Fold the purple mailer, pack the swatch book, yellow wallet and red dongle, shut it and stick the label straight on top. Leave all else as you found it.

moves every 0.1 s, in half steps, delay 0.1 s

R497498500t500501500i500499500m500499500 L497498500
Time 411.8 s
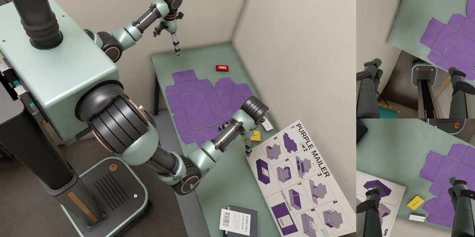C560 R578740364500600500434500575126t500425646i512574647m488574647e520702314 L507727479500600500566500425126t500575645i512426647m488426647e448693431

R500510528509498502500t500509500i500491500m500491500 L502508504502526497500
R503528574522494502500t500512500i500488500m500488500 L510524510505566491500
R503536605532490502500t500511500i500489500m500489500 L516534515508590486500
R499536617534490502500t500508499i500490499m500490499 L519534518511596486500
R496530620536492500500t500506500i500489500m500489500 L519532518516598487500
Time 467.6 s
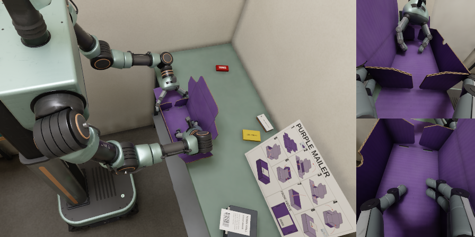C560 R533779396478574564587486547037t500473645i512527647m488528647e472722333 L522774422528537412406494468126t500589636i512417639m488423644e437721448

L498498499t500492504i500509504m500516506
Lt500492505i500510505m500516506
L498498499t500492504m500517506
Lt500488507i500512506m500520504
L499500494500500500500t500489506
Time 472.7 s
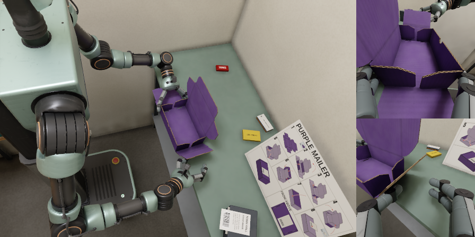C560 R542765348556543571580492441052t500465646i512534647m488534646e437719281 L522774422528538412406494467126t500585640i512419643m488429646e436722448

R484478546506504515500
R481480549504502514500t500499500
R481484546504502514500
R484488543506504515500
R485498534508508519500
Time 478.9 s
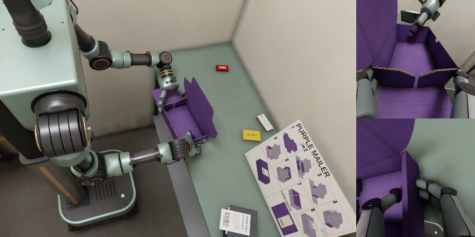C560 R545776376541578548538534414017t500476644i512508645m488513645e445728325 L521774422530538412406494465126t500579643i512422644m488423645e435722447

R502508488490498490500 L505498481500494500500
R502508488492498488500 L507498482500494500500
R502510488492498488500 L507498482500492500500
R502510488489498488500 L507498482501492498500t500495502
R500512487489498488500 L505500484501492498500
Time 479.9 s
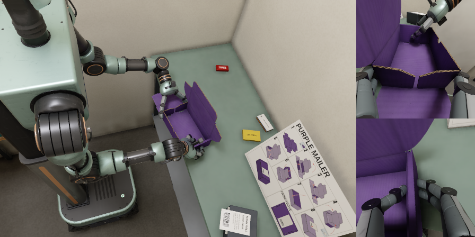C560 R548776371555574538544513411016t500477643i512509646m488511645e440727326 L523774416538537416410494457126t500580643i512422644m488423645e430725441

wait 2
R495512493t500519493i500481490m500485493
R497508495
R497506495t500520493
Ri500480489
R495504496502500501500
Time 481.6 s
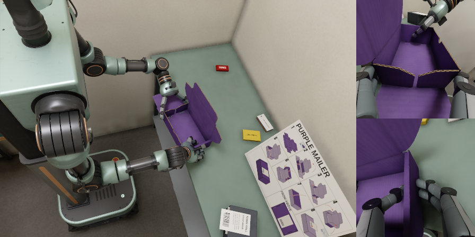C560 R548777370550572548542528414016t500477644i512508645m488512645e442728319 L524774415539538416411494456126t500580643i512422645m488423645e429725441

hold
Ri500483491
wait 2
R498500503497498498500t500515495i500487494m500488496
R498504503492498494500t500512496i500490495m500491497
R498508503489500491500t500509497i500492496m500493498
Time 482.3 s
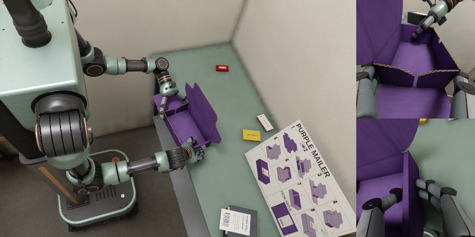C560 R548777370549572549542530414016t500476644i512507645m488512644e443728318 L524774415539538416411494456126t500579643i512422645m488423645e429725441

R498510503488500493500t500507498i500493496m500495499
R498514503488500496500t500506499m500496500
R498518503488500496500t500504499i500493497m500497500
R496520502487498494500i500494497
R496520502487498494500t500504499i500495498m500498499
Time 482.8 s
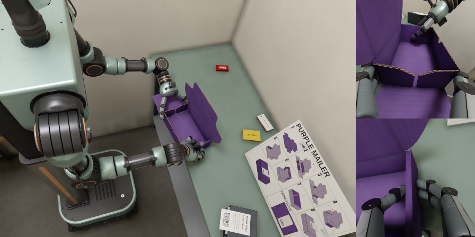C560 R548777370554573542544518412018t500475644i512508645m488512645e441728323 L523774415539537416411494455126t500579644i512422645m488423645e430725441

hold
Ri500495499m500499500
hold
Rt500505499
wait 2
R496506499t500511497i500489496m500493498
R496500499t500521493i500483492m500487494
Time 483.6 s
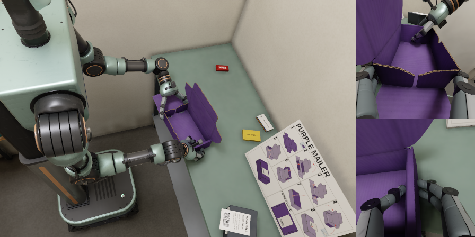C560 R548778370556573538545511411020t500474644i512510645m488512645e440727325 L523774415540537416411494455126t500579644i512422645m488423645e430725441

R497496500t500523491i500481491m500485493
R496494502t500524491i500479490m500483493
R497492500503500502500i500478490
R496492499509500505500m500482492
R497492500513498506500i500479490
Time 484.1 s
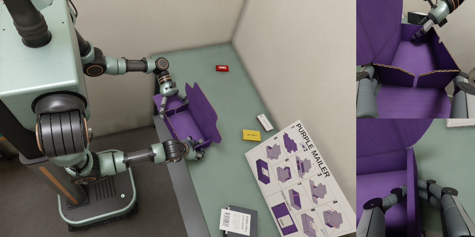C560 R548778370555574537544512411013t500480643i512508645m488511645e440727325 L524774415539538416411494455126t500580643i512422645m488423645e429725441

R496494502513498506500
R496496502515498507500t500515493i500480490m500482492
R496496502515498507500
R496496502515500507500t500516493i500481491
R496494502515500507500
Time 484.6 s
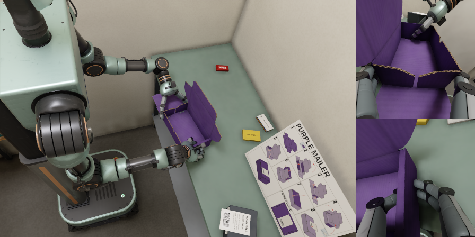C560 R548777370551573546544524413004t500484643i512503644m488508644e442728320 L523774416539538416411494456126t500580643i512422645m488423645e429725441

R496494502515500507500
R496494502513498506500
R498494503510498503500
R496496505506500502500
hold
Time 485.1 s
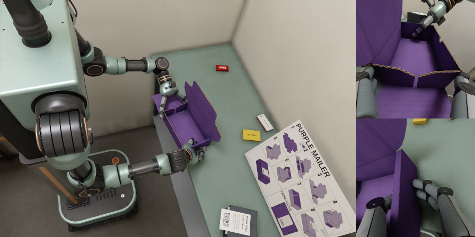C560 R548777369548570552542534416005t500483644i512502644m488508645e445728315 L523774416539538416410494456126t500581643i512422645m488423645e429725441

hold
R496496505502490494500t500517492i500485492m500484493
R499496504501482486500t500514494i500487494m500486494
R500496503502478481500t500512495i500489495m500487495
R500496500501476480500t500510496i500489495m500489496
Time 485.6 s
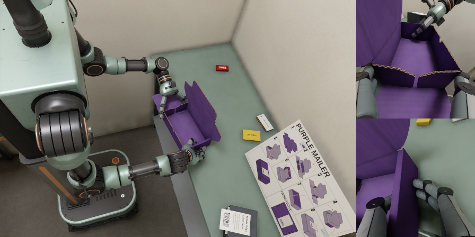C560 R549777369548569554547532418005t500482644i512502644m488507645e445728314 L523774416539537416410494456126t500581643i512422645m488423645e429725441

R500496500501476480500t500509496i500490495m500491497
R502496501501476480500m500493497
R500496500499476482500t500508497m500494498
R500496500499476479500
R500500500499476479500t500507497i500488495m500495498
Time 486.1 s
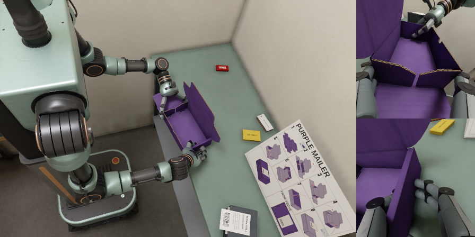C560 R550776369547561563568520430006t500482644i512505646m488505645e447727310 L523774415540537416411495455126t500581643i512422645m488422645e429725441

R501504498499478482500i500489495
R501512498501482486500t500506498
R501518498503484490500m500496498
R500524497t500508497i500487495m500494497
R498528496
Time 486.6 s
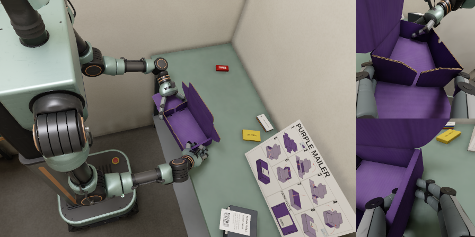C560 R550776370547559566577511437008t500481644i512508646m488505645e449727309 L523774415540537416411495455126t500581643i512422645m488422644e429725440

R497534498
R497538498
R495538496
R494542495 Li500501500
hold
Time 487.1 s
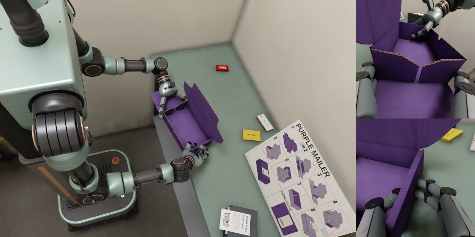C560 R551777370546559566578509438008t500482643i512509647m488504644e450727309 L523774415540537416411494455126t500581643i512423645m488423645e429725440

R495542493
R495532493507494495500
R495520493502494494500
R497508495502494491500
R495498496503492490500
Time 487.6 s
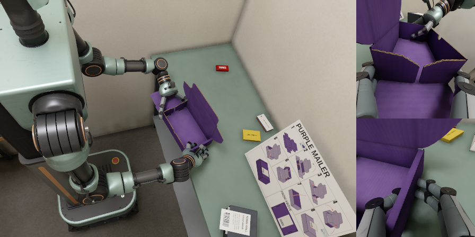C560 R551777370546561565578508438007t500482643i512509647m488504644e449727310 L523774415540537416411494455126t500581642i512424645m488423645e429725440

R494496498
hold
hold
hold
Rt500509497i500484493m500494497 L501500498t500496502
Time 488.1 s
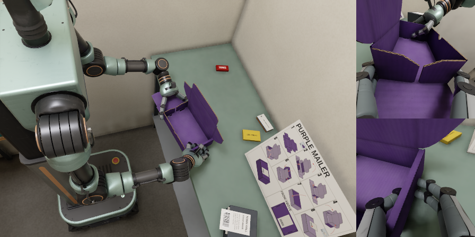C560 R551776370547560565578506438007t500483643i512510647m488504644e448727309 L524774415540538416411495455126t500581643i512424645m488422645e429725441

Rt500513495i500480491m500491496 L502500497499496502500t500499501m500501500
R494502501500494497500 Lt500501500i500499500m500499500
R493502502496496502500m500490495 L502500497499496502500t500501499i500497498m500497498
R495504503495498503500 L504500495t500501499i500496498m500496498
R495504503493498505500 L502498494500496500500t500501499i500495497m500495497
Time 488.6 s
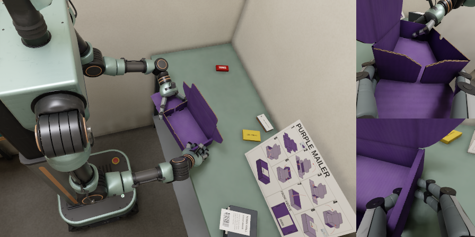C560 R551776370546562563578505438006t500483643i512509647m488504644e448727310 L524774415541538417411495454126t500586640i512423645m488421644e429725440

R495502503492500504500 Lt500504496i500491495m500492495
R495500503492502504500 L501498496498496499500i500492495
R495500503492502504500 Lt500501497
R493500502493504502500 L500498500500500500500t500498500
R488498503496506502500 L499498504500504500500
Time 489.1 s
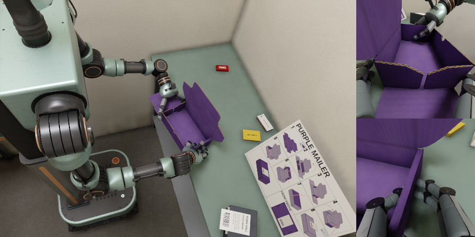C560 R550778370544569557576505435005t500483643i512508647m488503644e448728314 L524774414543537418412495452126t500591635i512414639m488413639e428725439

R482498501497508500500 L497498508500508500500t500498501
R479498501500508500500 L495498509500510500500t500497502
R479500501500510500500 L498498509500510500500t500497502
R479498501500510500500 L497498508500510500500t500497503
R479498501500510500500 L497500508502510501500
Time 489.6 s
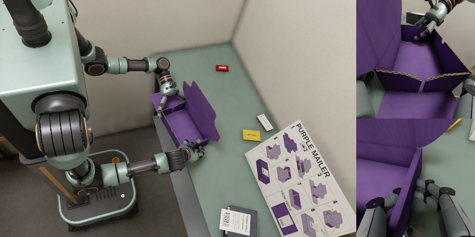C560 R546778371548571552570504429005t500483643i512508647m488503644e442728317 L524774416537537415409495458126t500589635i512413639m488412639e432724442

R479498501500510500500 L498498509502510501500
R477498500501510498500 L498498509500510500500t500497502
R476498501501508498500 L499498507500510500500
R479500501500508500500 L498500506500510500500
R486498502
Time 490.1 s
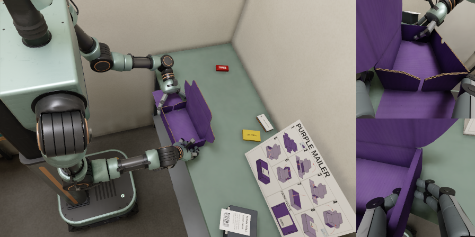C560 R541778371553570547563504423006t500483643i512508647m488503644e434727320 L523774418528537412406495467126t500589637i512413639m488412639e437722445

R494498501
Lt500498502
hold
Rt500511496i500486494m500494497 Lt500499500i500505503m500507504
Rt500504499i500495498m500498499 L497498498500498500500t500500499i500513508m500513508
Rt500499500i500501500m500501500 L492498497500496500500t500494503i500503501m500504502
